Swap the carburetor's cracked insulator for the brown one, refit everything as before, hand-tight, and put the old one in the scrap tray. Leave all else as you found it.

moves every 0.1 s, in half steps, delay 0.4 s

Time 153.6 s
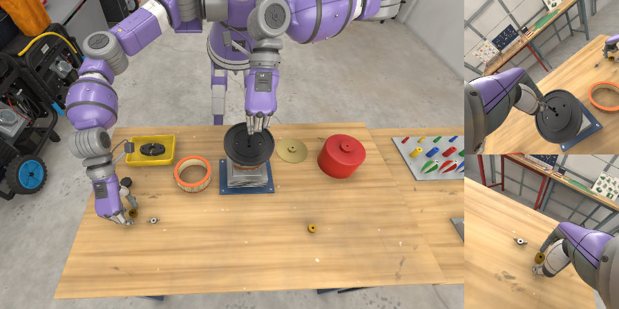C555 R431655307521598501504501400020t515522624i515571625m506543574r490540566e409592402 L513601339499600500505500600000t515462625i517446626m506456566r490459559e583551396

L500480500
L500484502
hold
hold
hold
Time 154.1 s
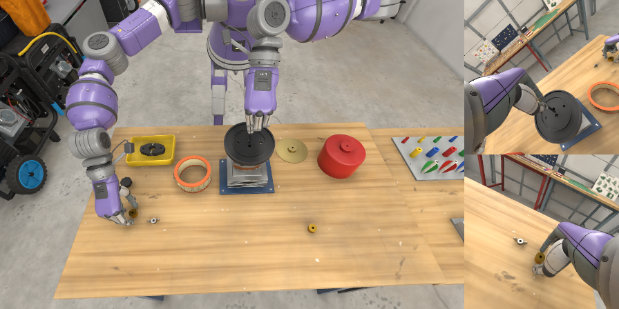C555 R431655307521598501504501400020t515522624i515571625m506543574r490540566e409592402 L512600339500600500505500600000t515462625i517446626m506456567r490459559e583551396

L498504500500498498500
L498510502500496498500
L498512502500496500500
L500512502
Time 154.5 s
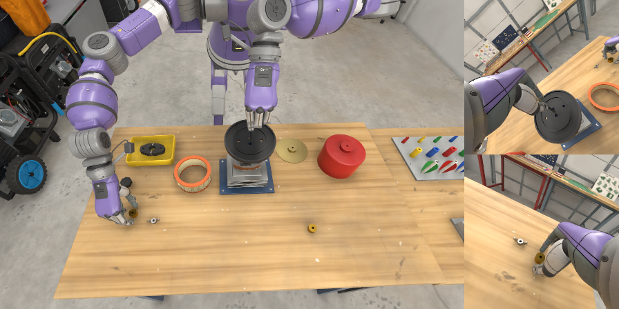C555 R431655307521598501504501400020t515522624i515571625m506543574r490540566e409592402 L513598339500600500505500600000t515462625i517446626m506456567r490459559e583550396

L500510500
L500510500e500500500
L500510500e500500500
L500512500
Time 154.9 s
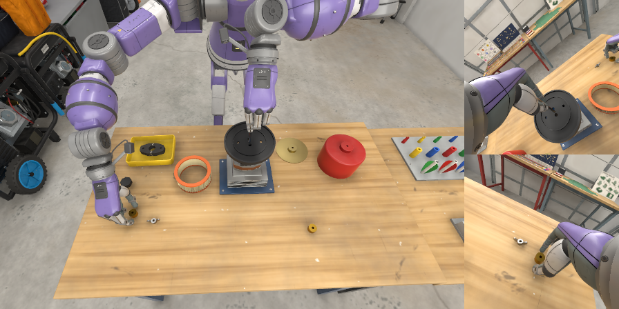C555 R431655307521598501504501400020t515522624i515571625m506543574r490540566e409592402 L512599339501600500503500600000t515462625i517446626m506456567r490459559e582550395

L502516500
L504516500
L504514500
hold
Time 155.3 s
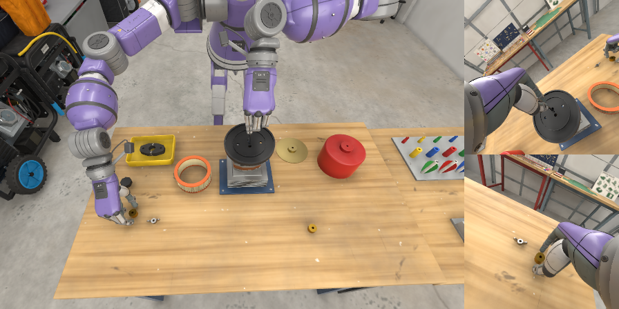C555 R431655307521598501504501400020t515522624i515571625m506543574r490540566e409592402 L512601339500600500503500600000t516462625i517446626m506456567r490459559e582551395

L500500500
hold
Rt500503500i500497500 Lt501495499i501506498
Rt500505500i500495500 Lt500498499i500502499
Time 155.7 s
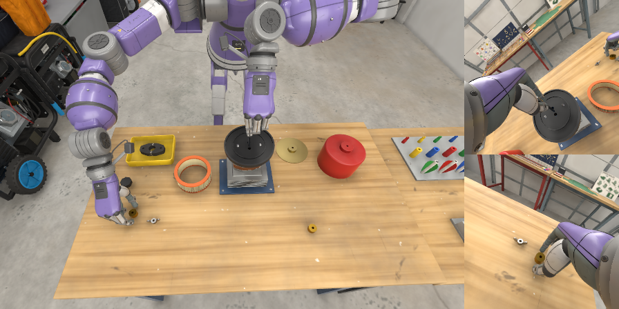C555 R431655307521598501504501400020t515522624i515571625m506543574r490540566e409592402 L512603339500600500503500600000t516462625i517446626m506456567r490459559e582552395

Rt500505500 Lt500501500i500499500
Rt500505500i500495500 Li500499500
Rt500504500i500495500 Lt500502500i500498500
Rt500504500i500495500 Lt500502500i500498500
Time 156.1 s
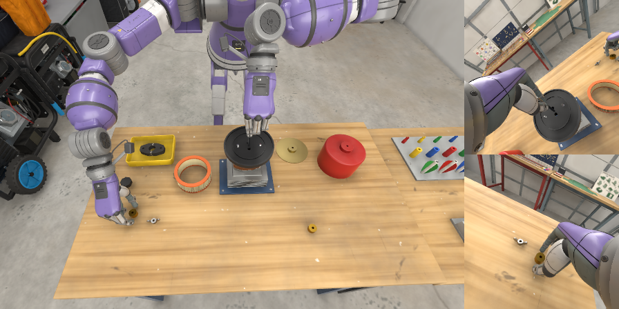C555 R431655307521598501504501400020t515522624i515571625m506543574r490540566e409592402 L512603339500600500503500600000t516462625i517446626m506456567r490459559e582552395

Rt499504500i500495500 Lt500505500i499493500m500500501r500500501
Rt500503499i500496499 Lt500508500i499491500m500500503r500501504
Rt500507498i501492498m500500498r500501498 Lt500505499i499493499m500499505r500501505
Rt501511496i502489496m500500497r500500497 Lm500499506r500501505
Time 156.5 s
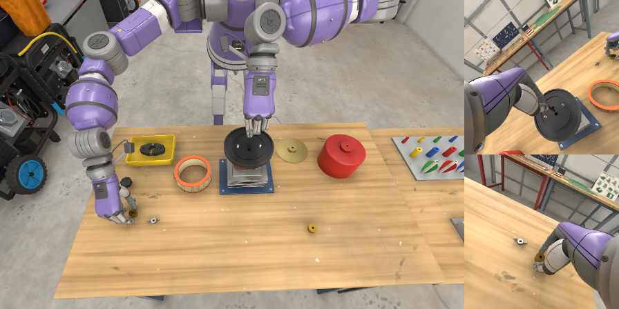C555 R431655307521598501504501400011t515528624i515566626m506543574r490540566e409592402 L512603339500600500503500600000t515464625i516444626m506456567r490459559e582552395

Rm500500497r500500497 Lm500500505
Rt501513497i502488497m500500497r500500497
Rm500500497r500500497 L500496500r500500501
Rt501510498i501490497m500500497r500500497 L500476500
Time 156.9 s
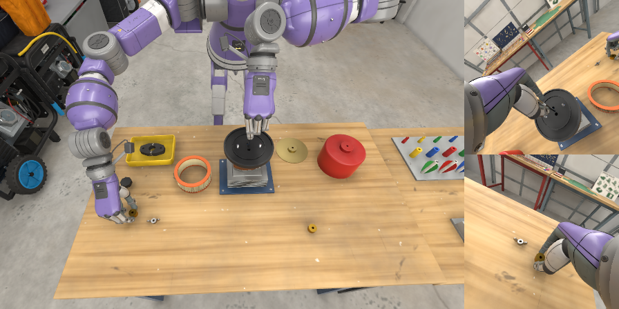C555 R431655307521598501504501400009t515529625i515563626m506543574r490540566e409592402 L512603339500600500503500600009t515471625i516436626m506456570r490460563e582552395

Rt501507499i500493498m500500497r500500497 L500454500
Rt501506498i500494498m500500497r500501498 L500438500e494470510
L500440502e494468512
Rr500502500 L500460500
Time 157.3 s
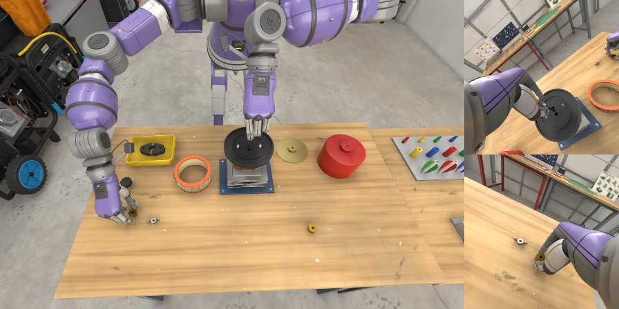C555 R431655307521598501504501400008t515530624i516562626m506544570r490540562e409592402 L512603339500600500503500600010t515471624i515435625m506456574r490460566e582552395

Rt501506499r500501500
hold
L500500500
R500496500 L500496500t500504500i500496500
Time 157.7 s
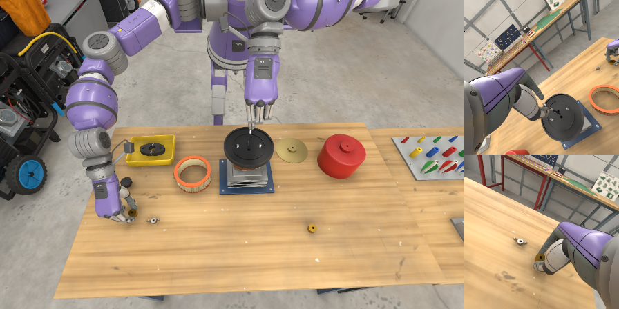C555 R431655307521598501504501400009t515530624i515563626m506544566r490541559e409592402 L512592339500600500503500600010t515471624i515435625m506456574r490460566e582547397

R504474502 L506478496t500507500i500494500
R512450506 L516466486500500502500
R538436518 L536494468500498506500
R566438530e478458514 L556540454500498508500
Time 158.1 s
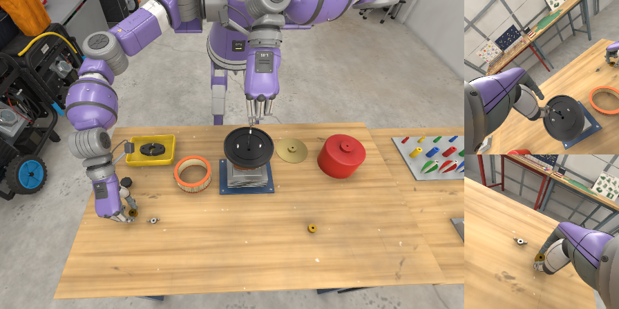C555 R431655307521598501504501400009t515529625i515562625m506544566r490542559e409592402 L512590339500600500503500600010t515471624i515435625m506456574r490460566e581546397

R584440536t501508498m500500501 L566572444500498508500
R592442540500500500500t501509498i501493498m500501500 L568578442498496508500
R592446542t501510498i501492498m500501499r500500499 L564578444498496508500e536552500
R592446542t501511497i502490497m500501498r500501498 L562578446500498510500e530544502
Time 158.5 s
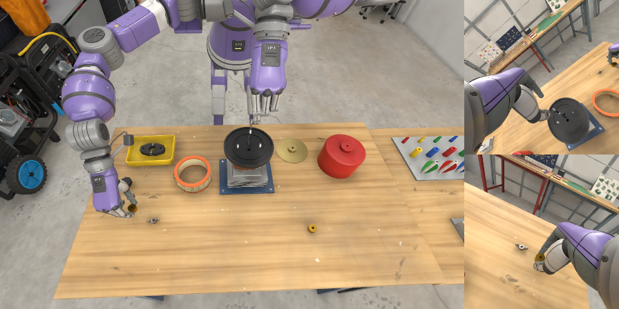C555 R434647308521598501504500400009t515529625i515562625m506544566r490542559e407588404 L515586336499600500503500600019t515477624i516429625m506456575r490460566e583546398

R592446540t501511497i502489497m500500497 L564578444500498510500e524548500
R592448540t501512496i502488496m500500498 L564578444498496508500e520550500
R592448540t501512497r500500499 L564578444498496508500
R592444542 L564576446498498508500
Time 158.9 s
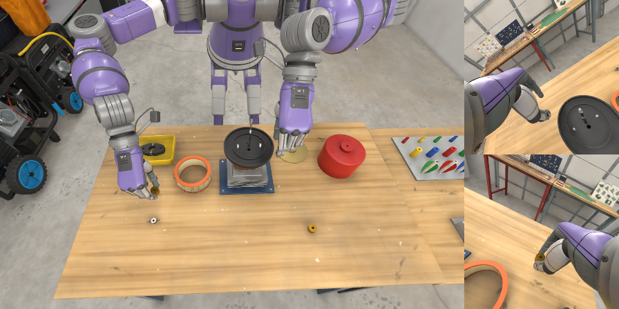C555 R452635316521598501504500400009t515530625i515563626m507544566r490542559e404581406 L529602325493600500500500600020t515477624i516429625m506456575r490460566e591557397

R590448542m500500499e530472476 L564576446500498508500
R592446540e540464472 L562576446500496508500
R592446540e544462470 L552580452498496508500
R592448540 L542582462498498506500
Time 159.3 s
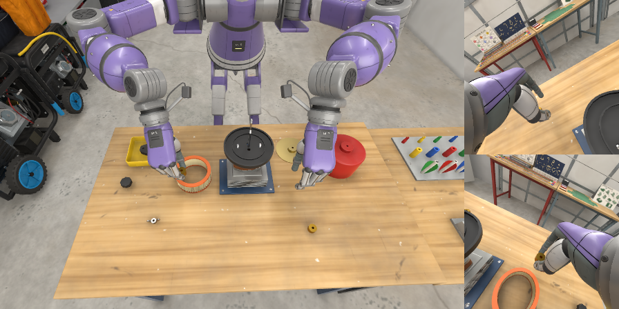C555 R471624324521598501504500400008t515530624i516562625m507545563r490543557e407576403 L541618313487599500499500600020t515477624i516429625m506456575r490460566e595567397

R582472538t501511497i501490497 L524576478
R574486532t501510497i501491497 L510554488498498502500
R544512520t501511497i501490497 L500530498
R520528510t501510497i501491497
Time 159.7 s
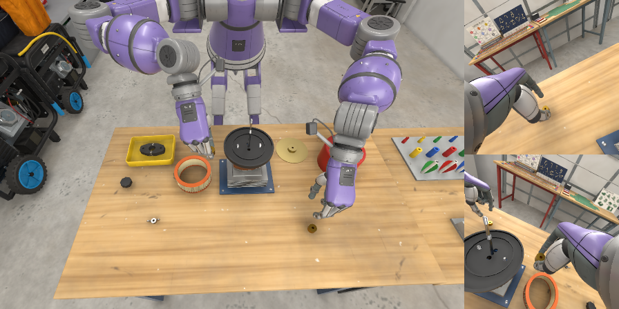C555 R490612333521598500504500400008t515530625i516562625m507545563r490543556e414569397 L554633302481598499497500600020t515477624i516429625m506456575r490460566e593578395

R502526502t501508498i501491498
Rt501505499i501494499m500500501r500500501
Rm500500503r500500502
Rr500499502
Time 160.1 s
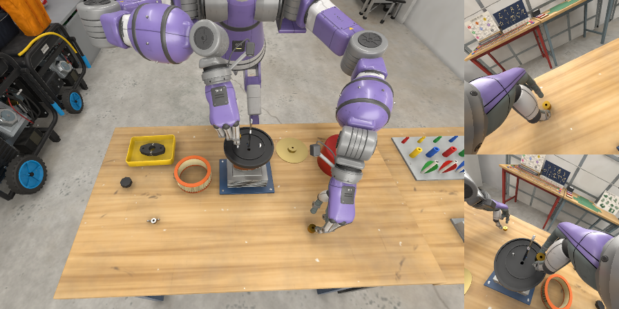C555 R505609339521598501504500400008t515530624i515563625m507545563r490543556e423567392 L557646299479598499496500600020t515477624i516429625m506456575r490460566e591586394

Rm500500503
hold
R498502498502500500500
R500504498
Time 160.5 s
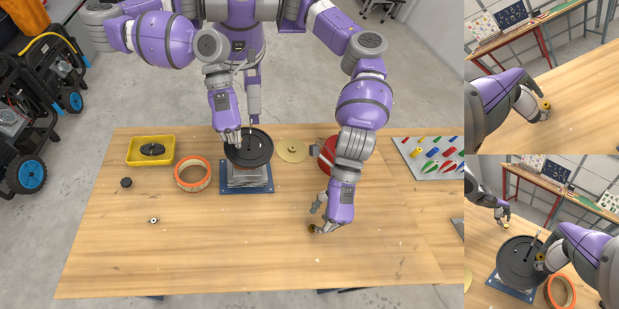C555 R505613340521598501504500400009t516530625i515563626m507544564r490543557e423569392 L557646299479598499496500600020t515477624i516429625m506456575r490460566e591586394

R500508500
R500510500
R500510500
hold
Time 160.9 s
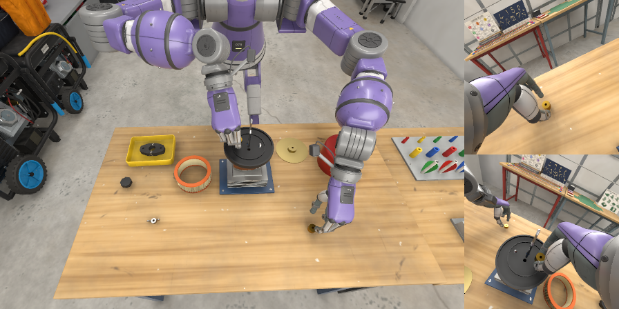C555 R505613339521598502504501400009t516530625i515563626m507544566r490542558e423569392 L557646299479598499496500600020t515477624i516429625m506456575r490460566e591586394

R500502500
hold
hold
hold
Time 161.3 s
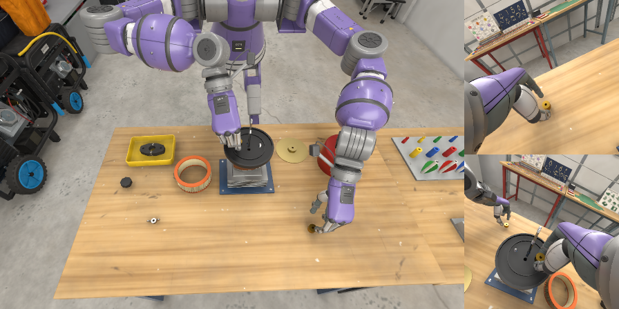C555 R505614339521598502504501400009t516529625i515563626m507544566r490542558e423570392 L557646299479598499496500600020t515477624i516429625m506456575r490460566e591586394

Rt500505499i501496499r500500501
Rt500502500i500499500
Rt500499500i500501500r500500499
Rt500499500r500500499
Rt500498500i500502500
Rt500497500i499502500
Ri499502500
Rt500499500i500502500m500500502r500499503
Rt500501500r500499505
Rm500501503r500499506
R498500500i500500499m500500502
R482498500498500502500m499500502r500500503e486496508
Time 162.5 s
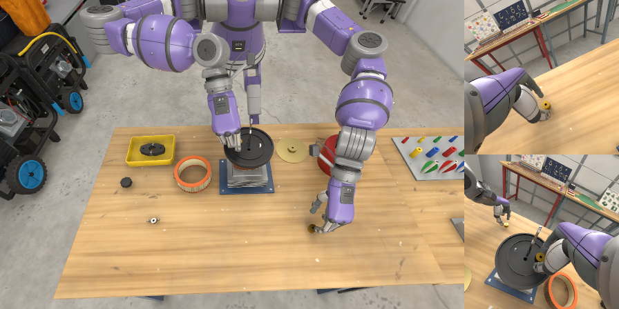C555 R505615339521598502504501400014t516526625i515566626m507545566r490542558e423570392 L557646299479598499496500600020t515477624i516429625m506456575r490460566e591586394

R468498498m499500502e472494516
R472498484498500500500m500500502
R488500474m500500502
R516500480m500500502
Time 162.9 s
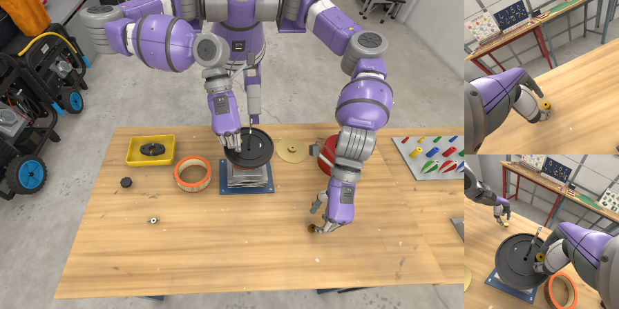C555 R505615339521598502504501400014t516527625i516567626m507545569r490540564e423570392 L557646299479598499496500600020t515477624i516429625m506456575r490460566e591586394

R538500496
R550500502m500500501
R554500506t506502500m500499501
R540502530t512505500e518492492
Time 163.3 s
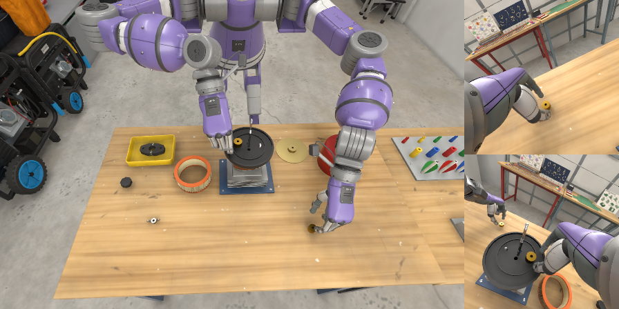C555 R500614337521598501504500400014t516527625i516567625m506545572r490541566e420569394 L557646299479598499496500600020t515477624i516429625m506456575r490460566e591586394

R514502550t511511499m500499501
R480500542t503504499
R458498514t499500500
R452500500 L500500498
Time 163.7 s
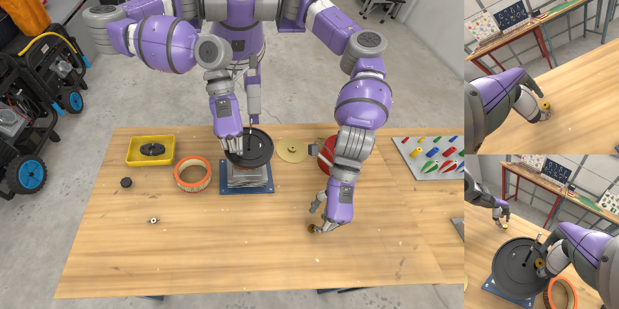C555 R507614337520598501504500400022t508519625i516567625m506544573r490541566e426569390 L556646300479598499496500600020t515477624i516429625m506456575r490460566e591586394

R448502494i499495499
R462502474i499490499
R490500450i499491499e510498494
R522502456i499498500
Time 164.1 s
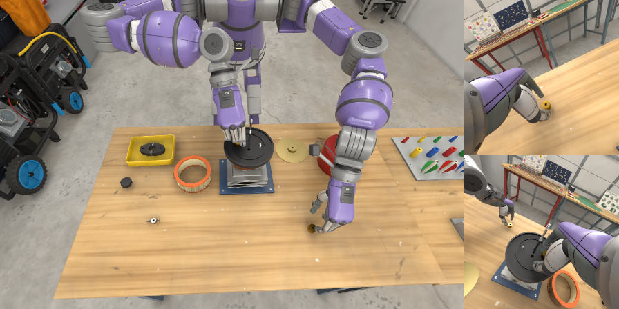C555 R507614343521598500505499400013t517529624i517571626m506543574r490541566e423569392 L557646300479598499496500600020t515477624i516429625m506456575r490460566e591586394

R540502484i500501500
R548500502
R552500508
R540502530t512505500
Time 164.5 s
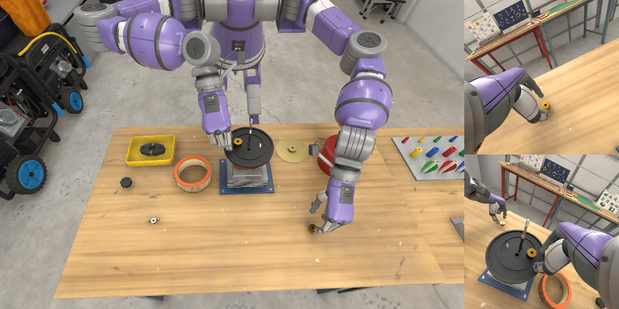C555 R499614338521598501504500400012t516527624i515565625m506543574r490541566e419570394 L557645299479598499496500600020t515477624i516429625m506456575r490460566e590586394

R514504550t512510499
R480502542t503504499e472496514
R460498516t499500500e462492520
R452498498
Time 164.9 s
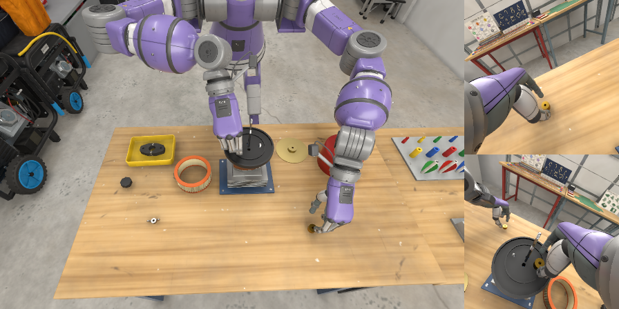C555 R505614336520598501504500400019t505520624i515566625m506543574r490541566e426569390 L556645299479598499496500600020t515477624i516429625m506456575r490460566e590586394

R446502492
R462502474t499500500i499490498
R490498450t499500500i500492499 L498498502
R522500458i500498500
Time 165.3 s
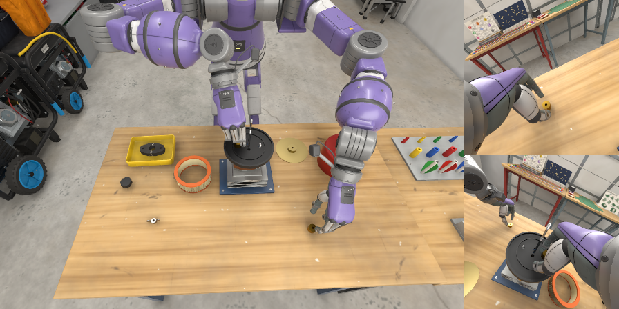C555 R507614344521598500505499400013t517528624i516570626m506543574r490541566e423568392 L557646299479598499496500600020t515477624i516429625m506456575r490460566e591586394

R542502482
R548502502i500501500
R552502508t507501501e538494482
R540502530t513504501e518494492
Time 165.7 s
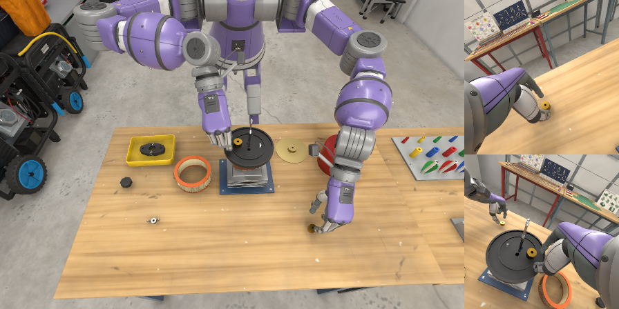C555 R499614338521598501504500400012t515527624i515566625m506543574r490541566e419569394 L557646299479598499496500600020t515477624i516429625m506456575r490460566e590586394

R516502550498500500500t514510500e494492504
R480502540t504504499
R460500516t499501500
R450500500t497499500
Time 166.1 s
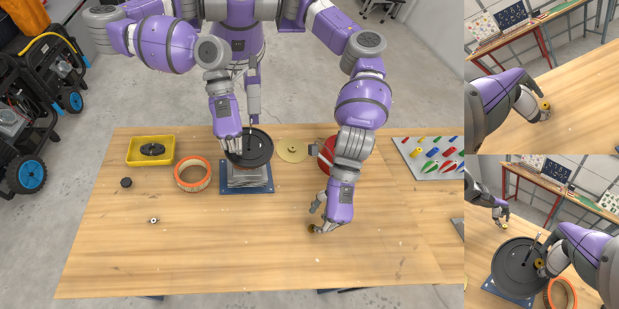C555 R505614336520598501504500400018t504521624i515566625m506543574r490541566e426569390 L556645299479598499496500600020t515477624i516429625m506456575r490460566e590586394

R446502492
R462502472i499490499
R492500450t499500500i499492499
R522500460i499498500e532494482
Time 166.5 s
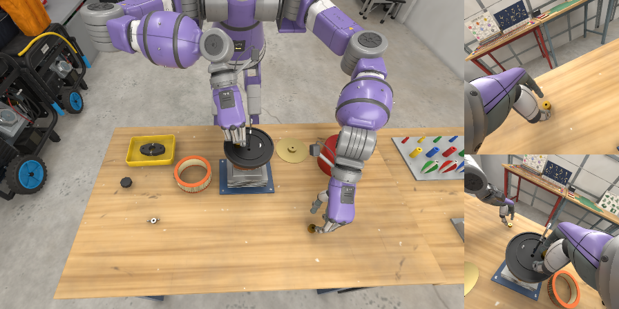C555 R507615344521598500505499400013t518528624i517569626m506543574r490541566e423569392 L557646299479598499496500600020t515477624i516429625m506456575r490460566e591586394

R540502486i500501500
R546500500
R550500506t507502500
R540502530t513505500
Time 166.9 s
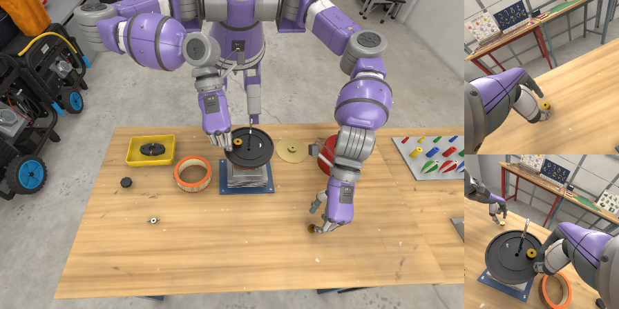C555 R499615338521598500504500400012t516527624i515565625m506543574r490541566e419570394 L557645299479598499496500600020t515477624i516429625m506456575r490460566e590586394

R516502550t513511500
R480502540t504504500
R458498516t499501500e466496518
R452500500t497499500e462494522
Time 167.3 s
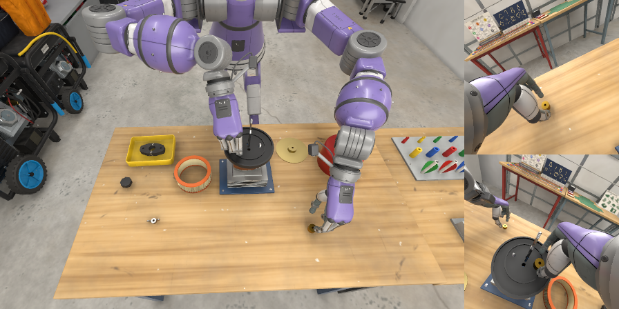C555 R507615337520598501504500400021t506519625i515566625m506543574r490541566e426569390 L556645300479598499496500600020t515477624i516429625m506456575r490460566e590586394

R446502494
R462502474i499490498
R492500450i500492499
R522500458i500498500
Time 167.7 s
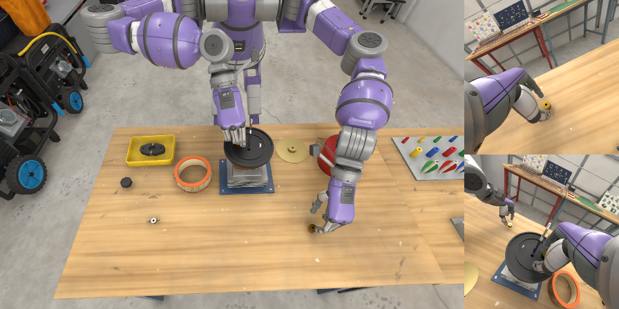C555 R507615343521598500505499400013t518528624i516570626m506543574r490541566e423569392 L557646299479598499496500600020t515477624i516429625m506456575r490460566e591586394

R540500484i500501500
R548500500
R552502506
R540502530t513505500e518492492
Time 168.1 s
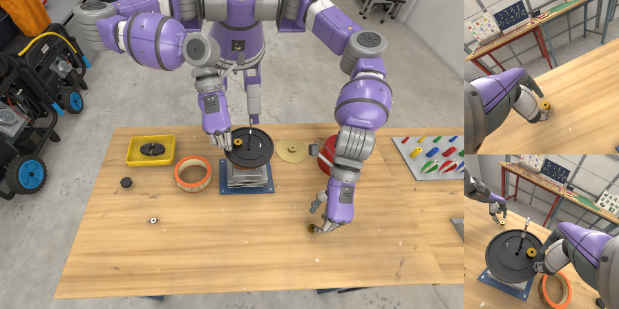C555 R499615338521598501504500400012t515528624i515565625m506543574r490541566e419569394 L557646299479598499496500600020t515477624i516429625m506456575r490460566e590586394

R516502550t513511499e494490504
R480500542t504504499
R458498516t499501500
R450500500t497499500
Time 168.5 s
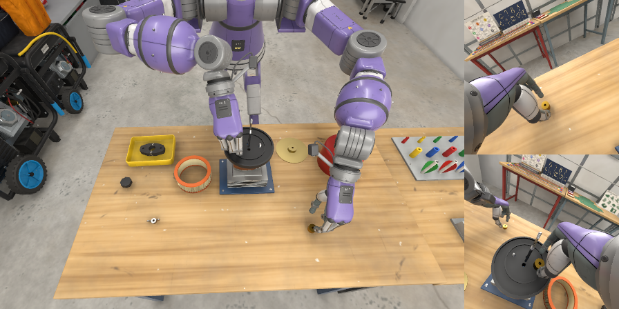C555 R507615337520598501504500400021t507519625i515566625m506543574r490541566e426569390 L556645300479598499496500600020t515477624i516429625m506456575r490460566e590586394

R446502494
R464502474i499490499
R492500450i500493499
R522502458i500498500e532494482
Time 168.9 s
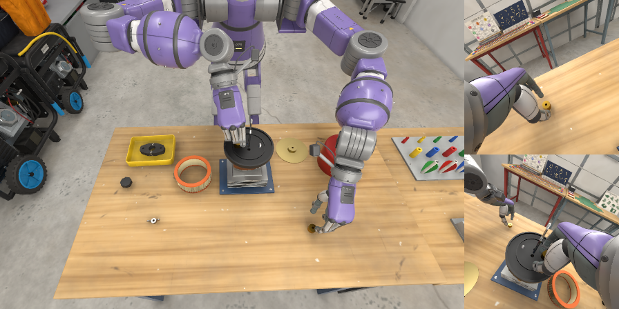C555 R507615344521598500505499400013t518528624i516570626m506543574r490541566e423569392 L557646299479598499496500600020t515477624i516429625m506456575r490460566e591586394

R540502484
R548500500i500501500
R552500506
R540502530t512505501
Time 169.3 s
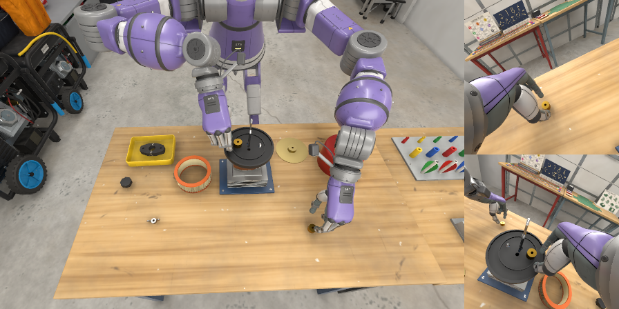C555 R500615338521598500504500400012t515528624i515566625m506543574r490541566e419570394 L557645299479598499496500600020t515477624i516429625m506456575r490460566e591586394

R516502550t512510500
R480502542t504504500
R458498516t499501500
R452500500t497499500e460496522
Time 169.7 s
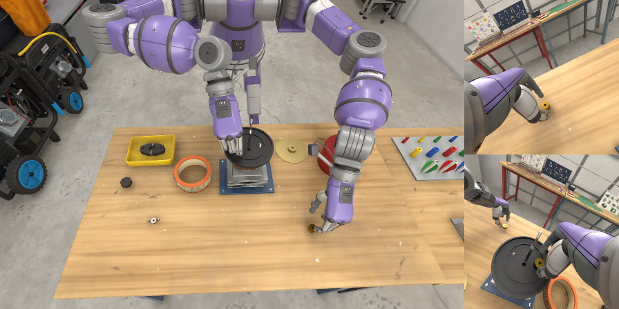C555 R507615337520598501504500400021t507519624i515566625m506543574r490541566e426569390 L556645300479598499496500600020t515477624i516429625m506456575r490460566e590586394

R446502498
R460502504i499490499
Ri500490499
Ri500498500
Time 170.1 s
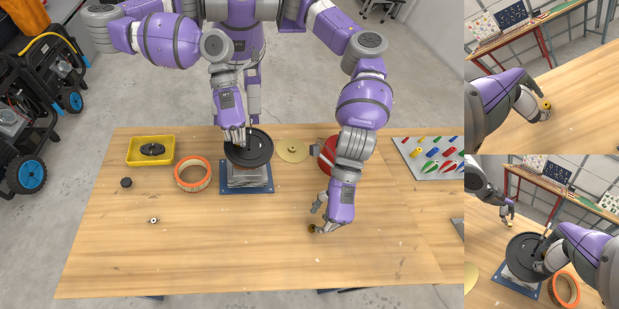C555 R507615344521598500505499400013t517528624i517570626m506543574r490541566e423569392 L557646299479598499496500600020t515477624i516429625m506456575r490460566e591586394

hold
Ri500502500
R498500500
R500500484
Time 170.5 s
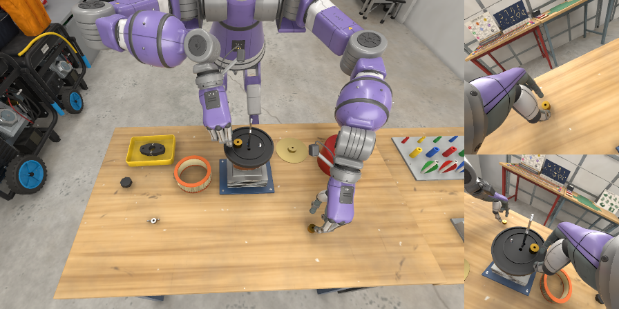C555 R499615344521598500504499400011t516528624i515565625m506543574r490541566e417569395 L557646299479598499496500600020t515477624i516429625m506456575r490460566e590586394

R502500454
R512502448
R530500470
R546500494
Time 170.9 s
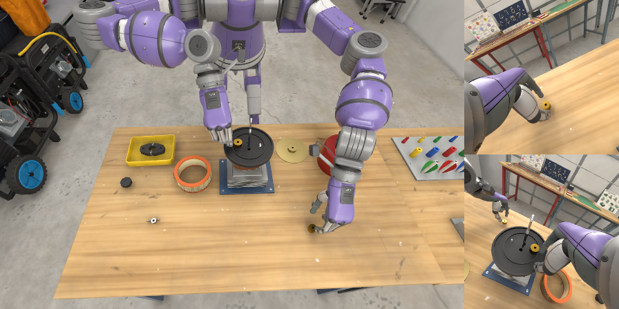C555 R499615343520598500504500400012t515528624i515566625m506543574r490541566e417569395 L557646299479598499496500600020t515477624i516429625m506456575r490460566e591586394

R552500502e542490480
R546502516t510503501e532492486
R528502544t515509500e506494498
R496500548t508508499
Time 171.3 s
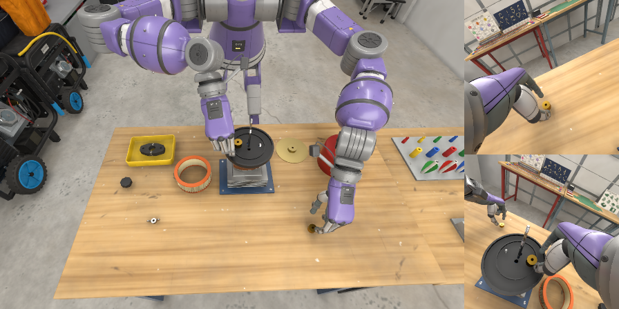C555 R502615336520598501504500400014t512526624i515566625m506543574r490541566e422570392 L557646299479598499496500600020t515477624i516429625m506456575r490460566e591586394

R468500530t501502500
R454498506t498500500
R448502498t497499500
R452502486i499492499
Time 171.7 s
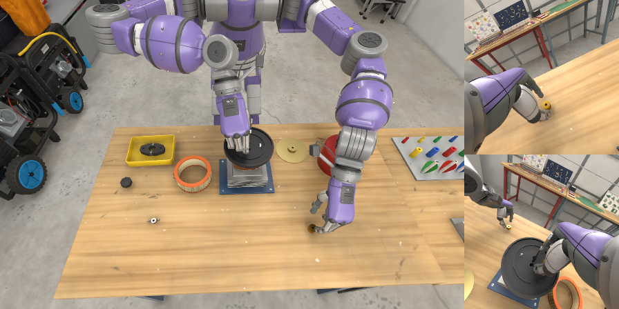C555 R510615339520598501504500400014t516526625i515566625m506543574r490541566e427568390 L557646299479598499496500600020t515477624i516429625m506456575r490460566e591586394

R476500460i499490498
R506500450i500496499
R532502470i499500500e536496480
R546502494e540488480
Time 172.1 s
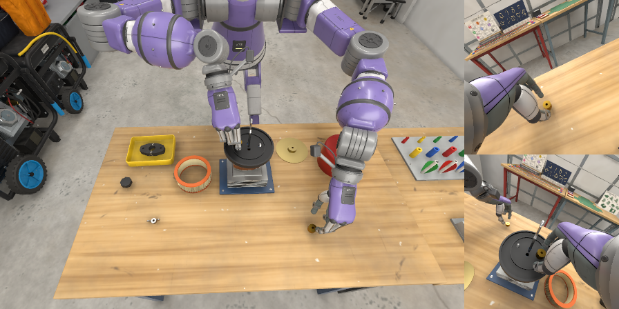C555 R503615343520598500504499400016t516528624i515574626m506543574r490541566e420569394 L558646299479598499496500600020t515477624i516429625m506456575r490460566e591586394

R552500502i500501500e542494480
R546502518t510503501e530496486
R530504544t515509501
R498502548
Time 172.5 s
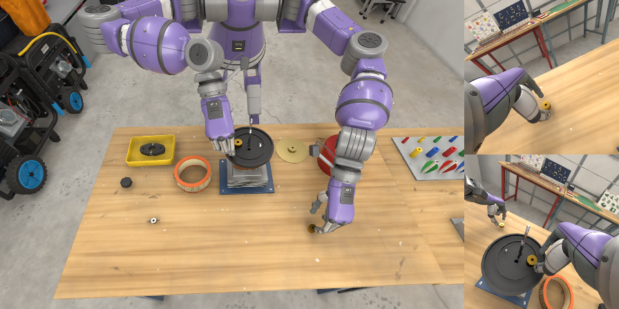C555 R502615336520598501504500400013t512526624i515565625m506543574r490541566e422570393 L557646299479598499496500600020t515477624i516429625m506456575r490460566e591586394

R468498528t501502499
R454498506t498499499
R448502498t497499500i499499500
R450502484i499493499
